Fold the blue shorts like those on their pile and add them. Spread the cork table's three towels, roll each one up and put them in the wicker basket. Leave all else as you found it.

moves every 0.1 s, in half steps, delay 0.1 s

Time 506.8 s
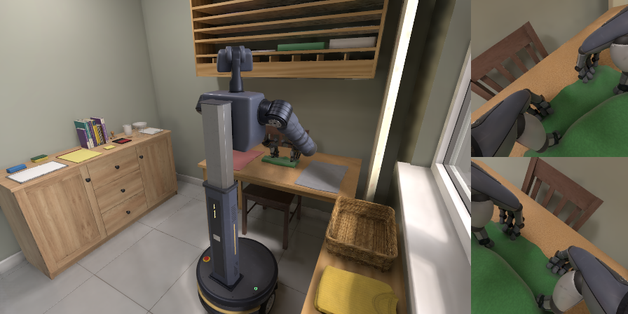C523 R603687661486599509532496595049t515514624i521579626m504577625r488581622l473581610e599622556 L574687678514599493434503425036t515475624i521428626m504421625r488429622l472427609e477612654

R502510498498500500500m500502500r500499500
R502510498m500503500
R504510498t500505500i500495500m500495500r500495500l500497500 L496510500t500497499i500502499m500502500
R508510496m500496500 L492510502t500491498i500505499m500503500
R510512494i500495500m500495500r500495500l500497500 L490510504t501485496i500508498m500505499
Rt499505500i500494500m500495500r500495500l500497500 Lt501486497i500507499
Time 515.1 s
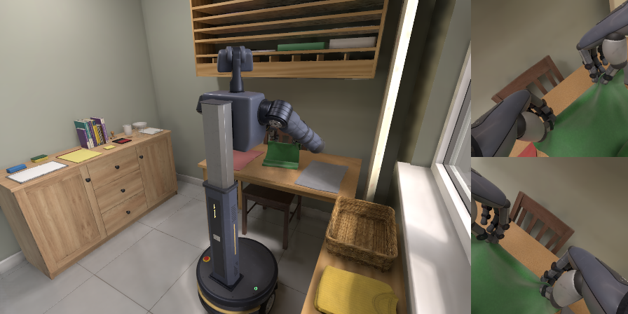C523 R607652664493598521532483593001t516530624i522545624m504547625r488547620l472549609e608616552 L573652679521598504435517426000t514451621i521444625m504438625r487438621l473442609e466600662

L500500498502500500500
hold
hold
hold
hold
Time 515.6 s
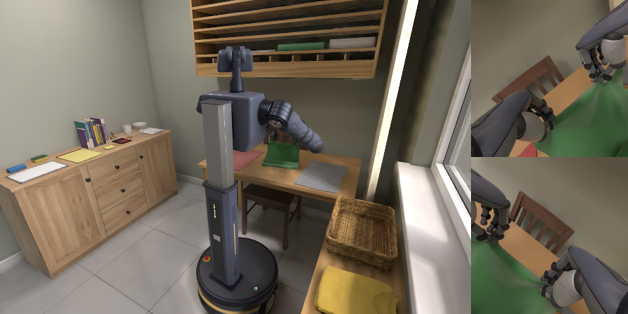C523 R607652664493598521532483593001t516530624i522545624m504547625r488547620l472549609e608616552 L573652679521598505435518426000t514451621i521444625m504438625r487438621l473442609e466600662

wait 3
R502476502502500498500 L500470504502500498500
R506452504504500498500e514480503 L500444508
R508440506504500498500 L501436510504500498500
R506442508504500498500 L502442508504500498500i500506498
R504444510504500498500 L504442508504500498500
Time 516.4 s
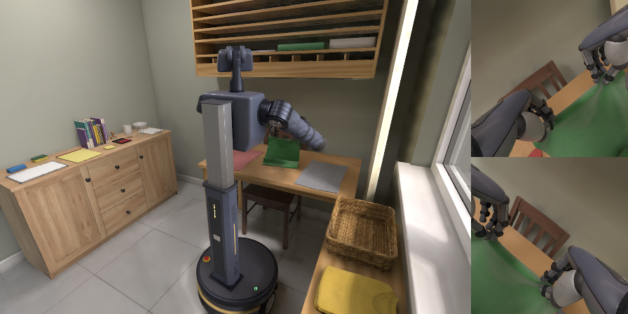C523 R608644665495597523532480593001t516530624i522545624m504547625r488547620l472549609e610613552 L573643680522597507436520426000t514451621i521445625m504438625r487438621l473442609e465597663

R504442510504500498500 L506442510504500498500
R504442510504498498500 L506442510504500498500e503470510
R506440510504500498500 L504440510504500498500e503468510
R507440512504500498500 L505440512504500498500e504468510
R505438512504500498500 L507440512e506472508
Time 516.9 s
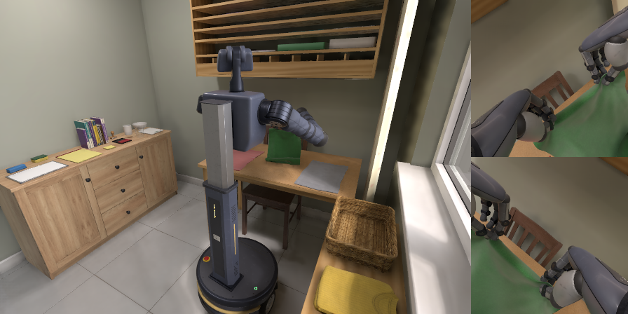C523 R610628668497596526531476592001t516530624i522545624m504547625r488547620l472549609e612608555 L575627683524596511436524427000t514451621i522444625m504438625r487438621l473442609e466590666

R507438514504500498500 L509438514504500498500e508470508
R509438514 L509436514i499507497e508472506
R509440512502500498500 L507438512502500500500e510470505
R507440512 L507440512502500500500
R506444510 L506444510i499506498
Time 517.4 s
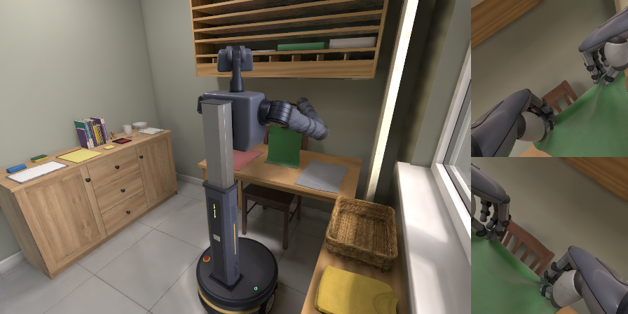C523 R611612672498596529531473591001t516530624i522546624m504547625r488547620l472549609e614600560 L577610687526596513436527428000t514451621i521445624m504438625r487438621l473442609e468581668

R504444510 L504446508
R504448508 L504448508
R504450506 L504448508
R502452506 L502452506
R502456504 L502456504
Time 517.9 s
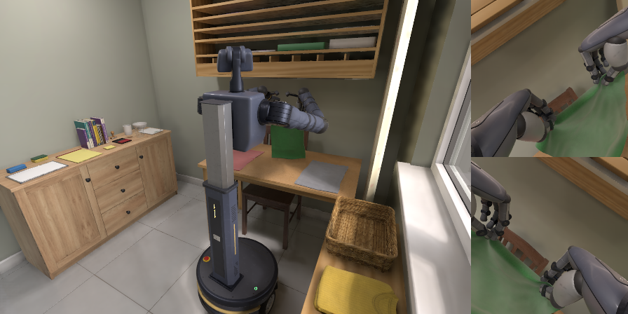C523 R613597674499596529531473591001t516530624i522546624m504547625r488547620l472549609e614592566 L578596689526596514436527428000t514451621i521445625m504438625r487438621l473442609e471575668

R502472502 L502472502
hold
R500500500
hold
hold
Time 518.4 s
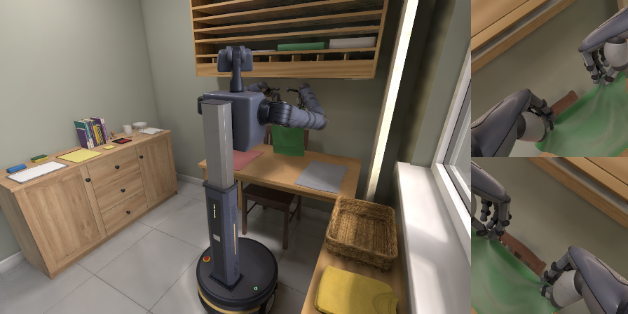C523 R613591675499596529531473591001t516530624i522546624m504547625r488547620l472549609e614589568 L579590690526596514436527428000t514451621i521445625m504438625r487438621l473442609e472572668

hold
hold
hold
hold
hold
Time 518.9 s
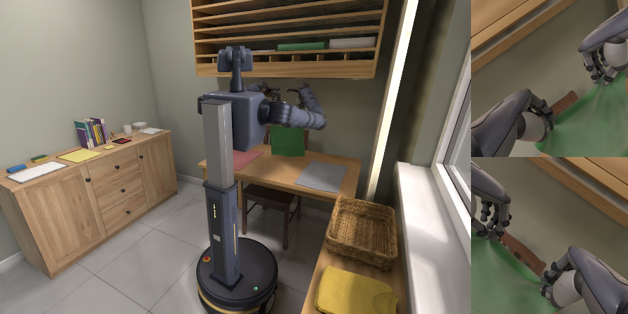C523 R613591675499596529531473591001t516530624i522546624m504547625r488547620l472549609e614589568 L579590690526596514436527428000t514451621i521445625m504438625r487438621l473442609e472572668

hold
hold
hold
hold
hold
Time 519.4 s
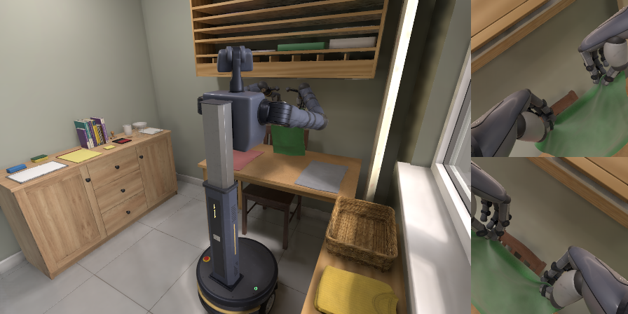C523 R613591675499596529531473591001t516530624i522546624m504547625r488547620l472549609e614589568 L579590690526596514436527428000t514451621i521445625m504438625r487438621l473442609e472572668

hold
hold
hold
hold
hold
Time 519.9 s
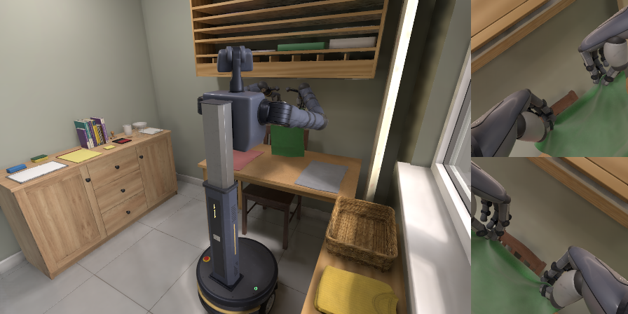C523 R613591675499596529531473591001t516530624i522546624m504547625r488547620l472549609e614589568 L579590690526596514436527428000t514451621i521445625m504438625r487438621l473442609e472572668

hold
hold
hold
hold
hold
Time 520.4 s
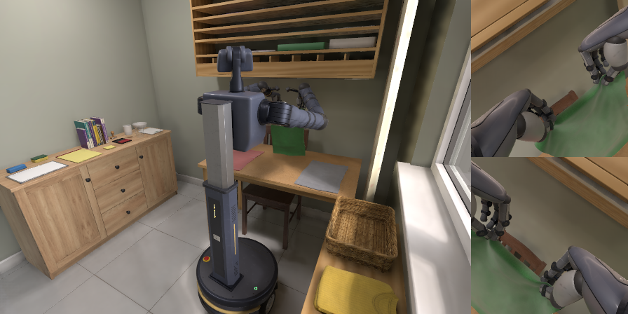C523 R613591675499596529531473591001t516530624i522546624m504547625r488547620l472549609e614589568 L579590690526596514436527428000t514451621i521445625m504438625r487438621l473442609e472572668

hold
hold
hold
hold
hold
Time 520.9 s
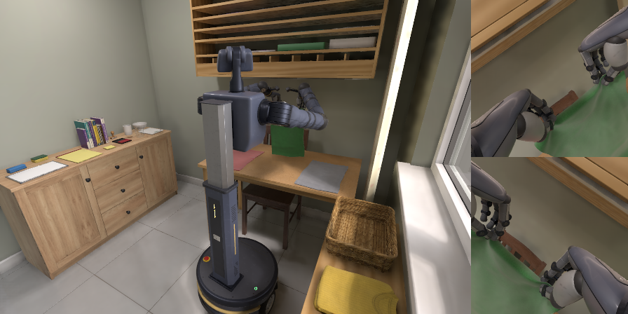C523 R613591675499596529531473591001t516530624i522546624m504547625r488547620l472549609e614589568 L579590690526596514436527428000t514451621i521445625m504438625r487438621l473442609e472572668

hold
hold
hold
hold
hold
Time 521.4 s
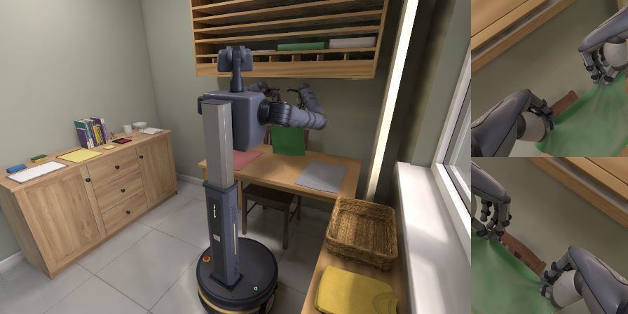C523 R613591675499596529531473591001t516530624i522546624m504547625r488547620l472549609e614589568 L579590690526596514436527428000t514451621i521445625m504438625r487438621l473442609e472572668

hold
hold
hold
hold
hold
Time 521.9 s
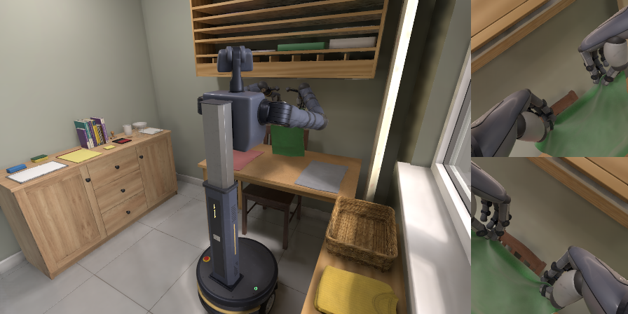C523 R613591675499596529531473591001t516530624i522546624m504547625r488547620l472549609e614589568 L579590690526596514436527428000t514451621i521445625m504438625r487438621l473442609e472572668

hold
hold
hold
hold
hold
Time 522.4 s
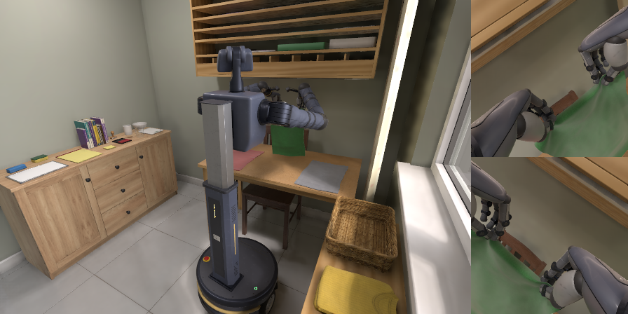C523 R613591675499596529531473591001t516530624i522546624m504547625r488547620l472549609e614589568 L579590690526596514436527428000t514451621i521445625m504438625r487438621l473442609e472572668

hold
hold
hold
hold
hold
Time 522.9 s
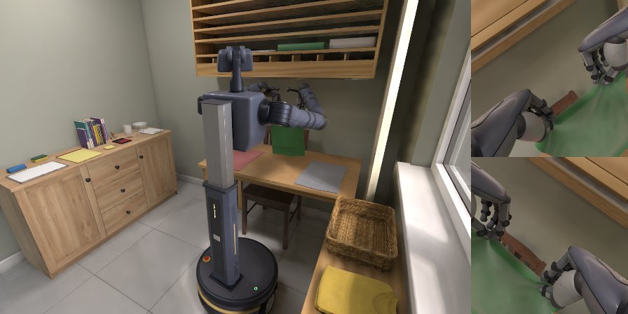C523 R613591675499596529531473591001t516530624i522546624m504547625r488547620l472549609e614589568 L579590690526596514436527428000t514451621i521445625m504438625r487438621l473442609e472572668

hold
hold
hold
hold
hold
